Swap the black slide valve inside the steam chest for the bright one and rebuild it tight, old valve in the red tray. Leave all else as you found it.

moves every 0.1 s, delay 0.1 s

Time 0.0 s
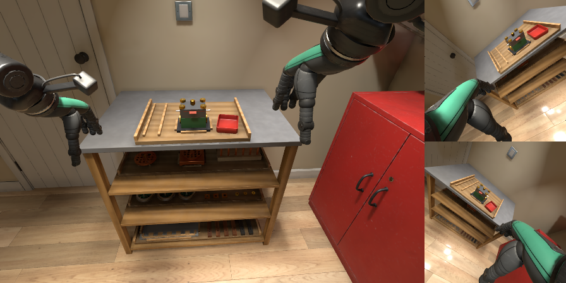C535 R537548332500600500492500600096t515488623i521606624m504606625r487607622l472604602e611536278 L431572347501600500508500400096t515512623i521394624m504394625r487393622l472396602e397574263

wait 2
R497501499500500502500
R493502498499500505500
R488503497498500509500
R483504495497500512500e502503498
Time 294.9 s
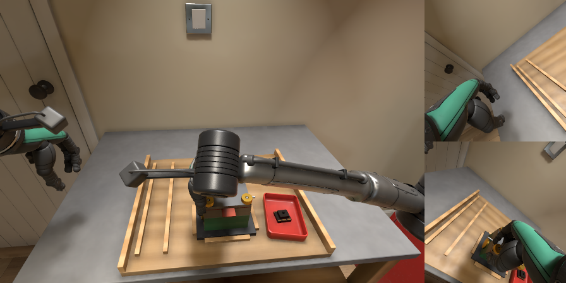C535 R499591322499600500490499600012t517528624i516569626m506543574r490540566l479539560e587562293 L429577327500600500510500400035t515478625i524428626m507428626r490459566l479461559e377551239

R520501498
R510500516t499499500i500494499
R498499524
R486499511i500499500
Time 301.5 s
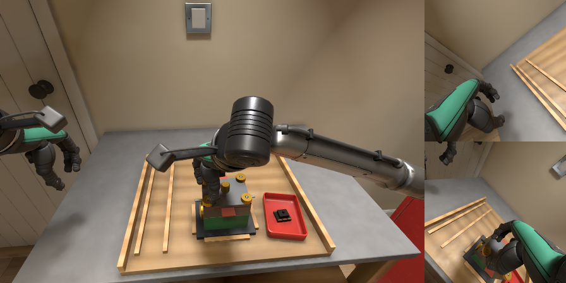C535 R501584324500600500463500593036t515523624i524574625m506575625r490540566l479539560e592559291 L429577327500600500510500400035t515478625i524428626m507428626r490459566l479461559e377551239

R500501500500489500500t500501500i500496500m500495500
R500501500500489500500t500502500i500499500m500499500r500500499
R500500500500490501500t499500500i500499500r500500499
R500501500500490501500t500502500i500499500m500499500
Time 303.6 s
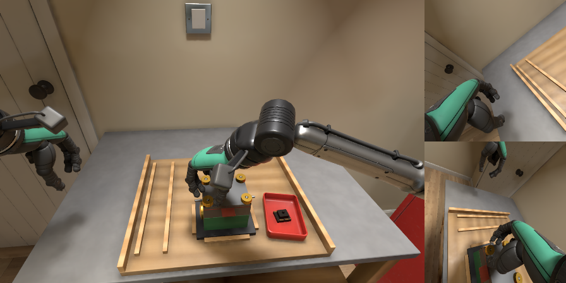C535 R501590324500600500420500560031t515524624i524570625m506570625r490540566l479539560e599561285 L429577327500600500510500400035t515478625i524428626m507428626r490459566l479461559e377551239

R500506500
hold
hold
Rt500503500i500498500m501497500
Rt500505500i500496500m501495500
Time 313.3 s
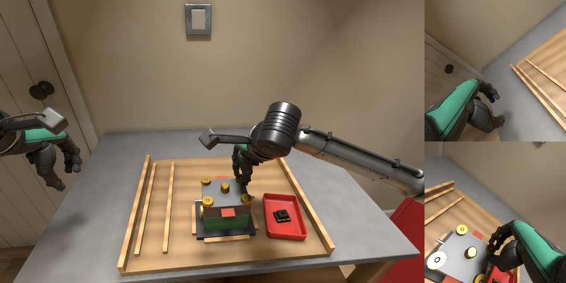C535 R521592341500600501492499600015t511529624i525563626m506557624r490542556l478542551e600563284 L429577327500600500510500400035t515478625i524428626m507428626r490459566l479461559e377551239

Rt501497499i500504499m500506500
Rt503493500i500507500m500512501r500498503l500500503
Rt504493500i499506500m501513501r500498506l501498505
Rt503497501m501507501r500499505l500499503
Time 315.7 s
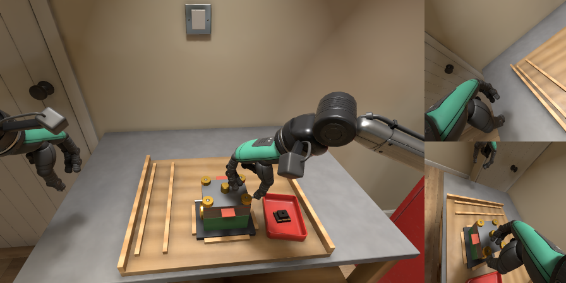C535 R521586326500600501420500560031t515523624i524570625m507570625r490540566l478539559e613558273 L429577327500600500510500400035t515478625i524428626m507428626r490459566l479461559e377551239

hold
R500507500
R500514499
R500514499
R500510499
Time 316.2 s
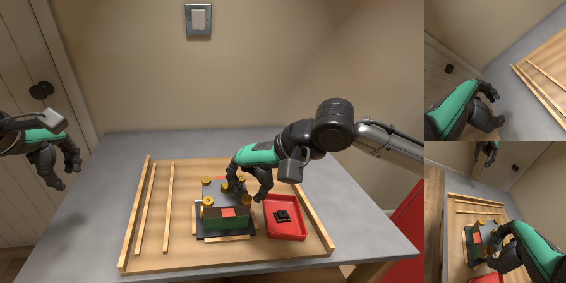C535 R521590326500600500420500560031t515523624i524570625m507570625r490540566l478539559e613560272 L429577327500600500510500400035t515478625i524428626m507428626r490459566l479461559e377551239

R500505500
hold
hold
Rt500503500i500497500m500498500
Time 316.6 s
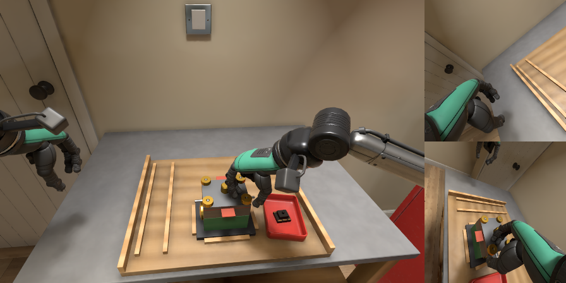C535 R521592326500600500420500560031t515523624i524570625m507570625r490540566l478539559e613560272 L429577327500600500510500400035t515478625i524428626m507428626r490459566l479461559e377551239

Rt500505500i500495500m500496500
Rt500505500i500495500m500496500
Rt500504500i500495500m500496500
Rt500504500i500495500m500496500
Rt500499500i500495500m500496500
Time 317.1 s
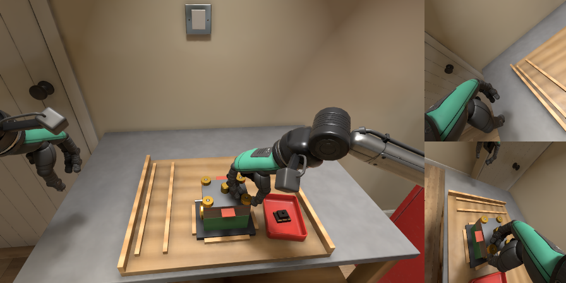C535 R521592326500600500420500560021t515528625i524564625m507565625r490540566l478539559e613560272 L429577327500600500510500400035t515478625i524428626m507428626r490459566l479461559e377551239

Ri500495500m500496500
Ri500499500m500496501
Rm500495500
Rt501508499i499495499m500498499
Rt502520494i498489496m499493495r500500498l501500498
Rt503530489i497484494m499488493r500500497
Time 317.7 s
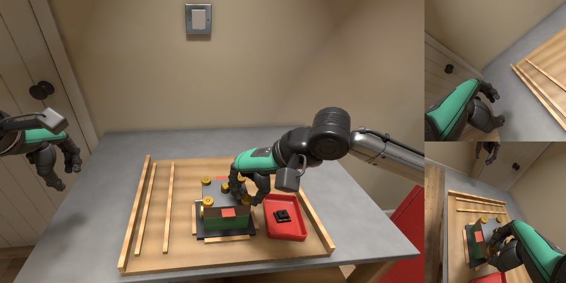C535 R521592326500600500420500560016t515529624i524560626m506560625r490540565l479539559e613560272 L429577327500600500510500400035t515478625i524428626m507428626r490459566l479461559e377551239

R500500499499502500500t502525491i498486495m499489495l501500497
R500499500500511501500t503523492r500500497
R500500500500523500500r500500497l501500498
R500500500500533500500r500500497l500500498
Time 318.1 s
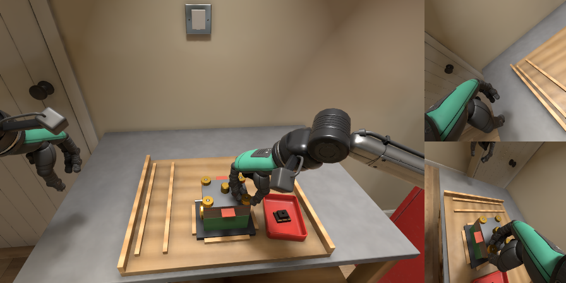C535 R521592326500600500431500572014t514530624i525559626m506560625r490540561l479539556e613561272 L429577327500600500510500400035t515478625i524428626m507428626r490459566l479461559e377551239

R500500500500537500500
R500500500500536500500t505525491i496487495m500489495r500501497l500500498
R500499500500532500500t506528489i496485494m500487494l500501498
R500499500500525500500t506527490i497486494m500488494r500501498l500501498
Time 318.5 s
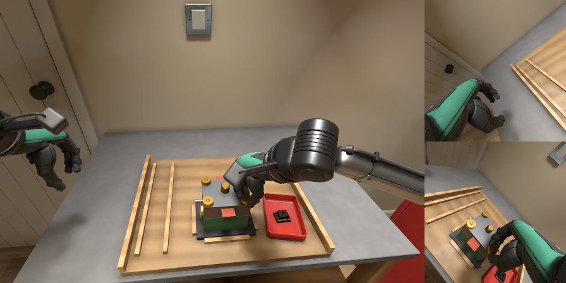C535 R521592326500600500468500595014t513530624i524559626m506560625r490541559l479539554e610563275 L429577327500600500510500400035t515478625i524428626m507428626r490459566l479461559e377551239

R500500500500519499500t507525491m499489495r499501498l500501498
R500500499500511499500t508528489i497485494m499487494
Rt510532486i496484493m499485492r500501499l500501499
Rt510533485i496483493m499484492r500502499
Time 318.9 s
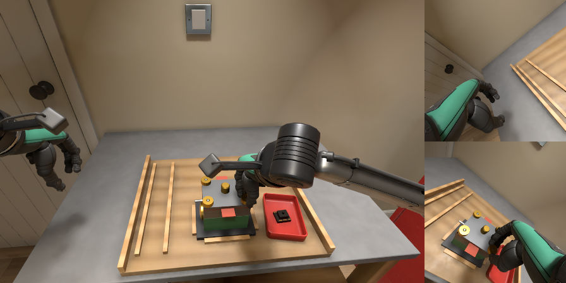C535 R521592326500600500491500600013t511530624i525558625m507560625r490542556l478541551e604565280 L429577327500600500510500400035t515478625i524428626m507428626r490459566l479461559e377551239

hold
Rt508525491i496487495m498488494r500501500
R500499500t502508498i498496499m500495498r500499500
Rt500499500i499501500m501500500
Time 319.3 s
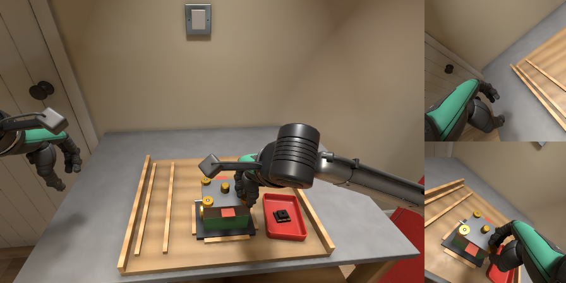C535 R521592326500600500491500600014t512531624i526558625m506561625r490543556l478541551e604565280 L429577327500600500510500400035t515478625i524428626m507428626r490459566l479461559e377551239

Rt500498500i499502500m501501500r500499500
Rt500498500i499502500m500502500
Rt500498500i500502500m500502500
Rt501495500i500507500m500506500r500500502l500499501
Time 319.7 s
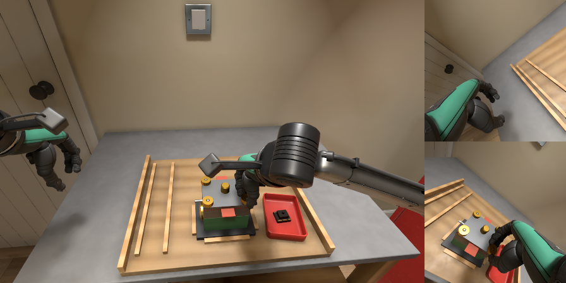C535 R521592326500600500491500600019t511527624i525561626m507563625r490542556l478541551e604565280 L429577327500600500510500400035t515478625i524428626m507428626r490459566l479461559e377551239

Rt502495500i500510499m500507500
Rt503497501i499508500m499505500r500499506l501498505
Rt502499500i499503500r500499504l501499504
R500500500500498500500i499500500
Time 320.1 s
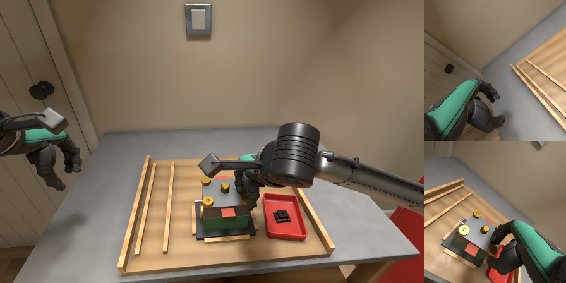C535 R521592326500600500491500600032t514523624i525570625m507570625r490541561l479539555e604565280 L429577327500600500510500400035t515478625i524428626m507428626r490459566l479461559e377551239

R500500500500485500500t501501500r500500502l500500502e512493492
R500500500499470500500
R501499500500462500500r500500502l500500502
R501499500500461501500r500500502
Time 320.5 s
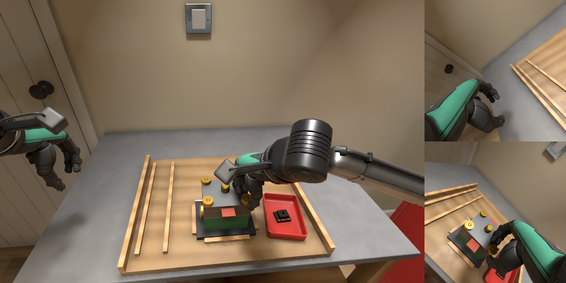C535 R521592326501600500458501591030t515524624i524570625m506570625r490541563l478539557e610562275 L429577327500600500510500400035t515478625i524428626m507428626r490459566l479461559e377551239

R500500500500461501500l500500502
R499499500500463501500r500500502
R500499500500476501500
Rr500499501
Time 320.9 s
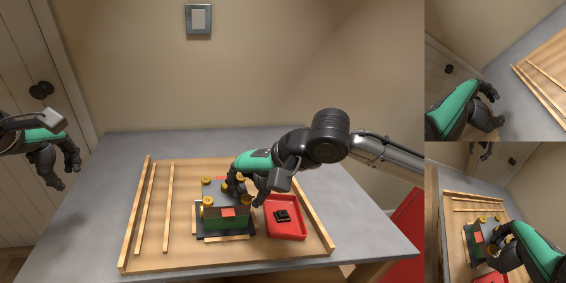C535 R521592326500600500421500561030t515524624i524570625m506570625r490541566l478539559e613560272 L429577327500600500510500400035t515478625i524428626m507428626r490459566l479461559e377551239

hold
Rt500503500i500498500m500497500
Rt500505500i500496500m500495500
Rt500505500m500495500
Rt500505500i500496500m500495500
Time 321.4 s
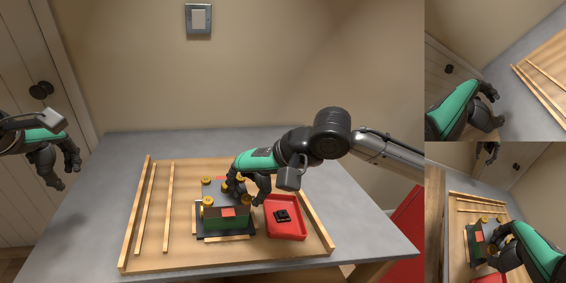C535 R521592326500600500420500560024t515527624i524567625m506566625r490540566l478539559e613560272 L429577327500600500510500400035t515478625i524428626m507428626r490459566l479461559e377551239

Rt500499500i500496500m500495500
Rt500499500i500496500m500495500
Ri500496500m500497500
Ri500496500m500500499
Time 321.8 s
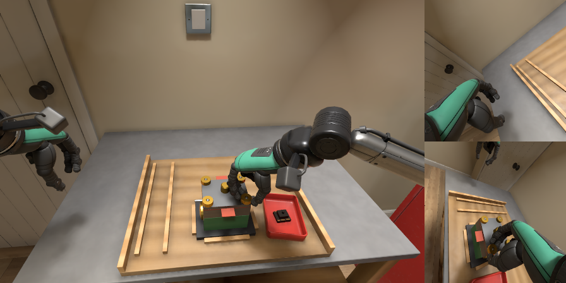C535 R521592326500600500420500560019t515527625i524561625m506561626r490540566l478539559e613560272 L429577327500600500510500400035t515478625i524428626m507428626r490459566l479461559e377551239

R500500500i500495500
Rt501507498i499498499m500496498
Rt502521494i498492497m499489496r500501498l501500498
Rt504532487i497486494m499484493r500500497
R500499500500502500500t503527490i498488495m499487494l501501497
R500499500500511500500m499488495r500500497
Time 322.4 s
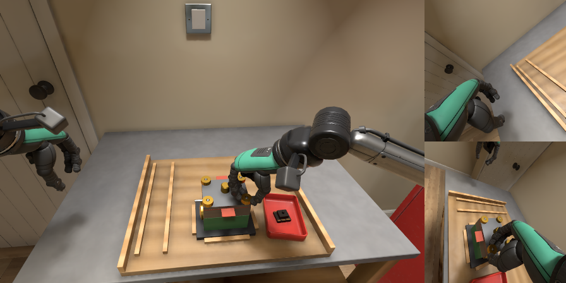C535 R521592326500600500420500560014t514530624i524560625m506559625r490540564l479539557e613560272 L429577327500600500510500400035t515478625i524428626m507428626r490459566l479461559e377551239

R500500500500523500500t504524492r500500497l501500498
R500500500500533500500i497489496r500500497l500500498
R500500500500538500500t506527490i497488496m500486494r500500497l500500498
R500500500500536500500t507530488i497487495m500484492l500500498e486505514
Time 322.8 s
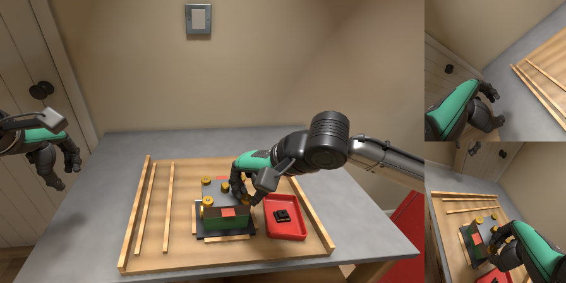C535 R521592326500600500446500584014t512530624i524558624m505561625r491540560l479540555e611562274 L429577327500600500510500400035t515478625i524428626m507428626r490459566l479461559e377551239

R501500501500532499500t507533486i497486494m500481490r500501497l500501498
R502499500500526499500i498488495l500501498
R502499500500520500500t508533486r499501498
R502500500500511500500t510532486m497479489r499501499l500501499
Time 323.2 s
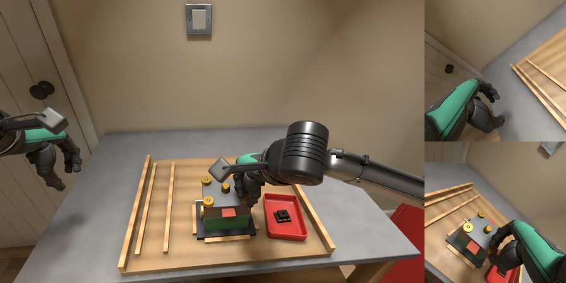C535 R521592326500600500481500598013t511531624i524557624m508562626r491541558l479541552e606564279 L429577327500600500510500400035t515478625i524428626m507428626r490459566l479461559e377551239

hold
hold
Rt511533486i497490496m494478489r500502499
R501500500500500500500
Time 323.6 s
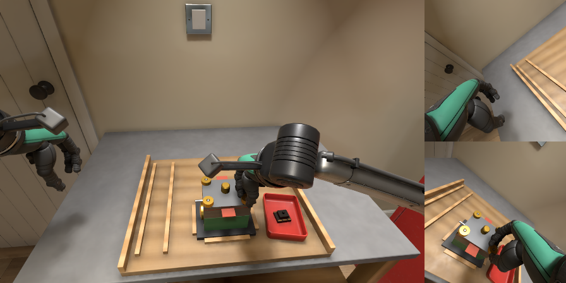C535 R521592326500600501491499600013t511531624i525556624m511562626r490542557l478542551e604564280 L429577327500600500510500400035t515478625i524428626m507428626r490459566l479461559e377551239

Rt512533485m494478488
hold
hold
R500500500500500500500
